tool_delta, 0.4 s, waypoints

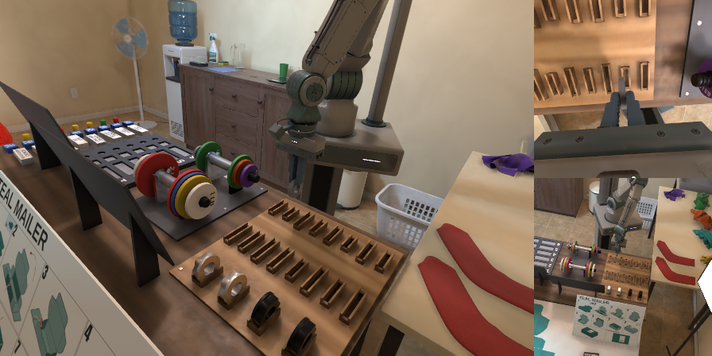R 97 348 666, 1 100 0, -77 1 64, 10. Base. Camera 471, 3 47 88, 100 -7 0

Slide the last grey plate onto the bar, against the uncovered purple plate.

R502595503500500500490 B500500500
